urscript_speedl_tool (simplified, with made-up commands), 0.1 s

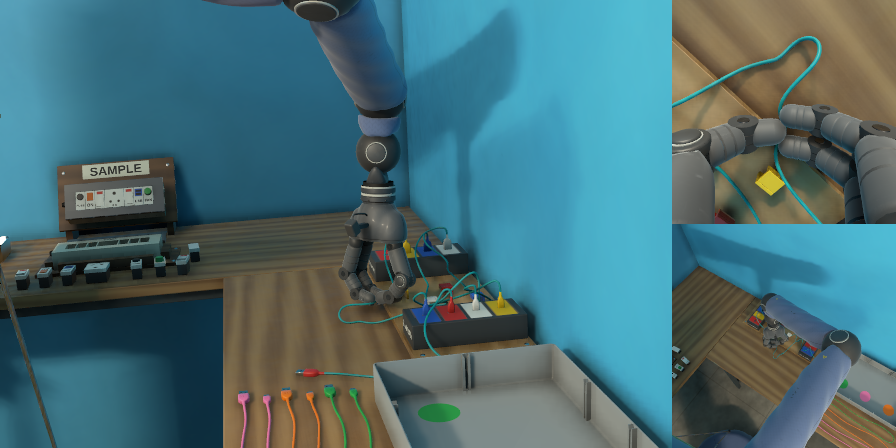R 40 520 1503, -6 99 -9, -75 1 66, 0, tips 0 -10 159, 15 6 160, -15 6 160. Base. Camera 537, -2 24 97, 100 6 0

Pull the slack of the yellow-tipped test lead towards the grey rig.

speedl(in_tool([0.001, -0.002, -0.003, 0.02, 0.04, -0.21]), a=5)
rq_move(255)
set_thumb([0.000, 0.000, 0.000])
set_index([0.000, 0.000, 0.000])
set_middle([0.000, 0.000, 0.000])
set_base([0.000, 0.000, 0.00])
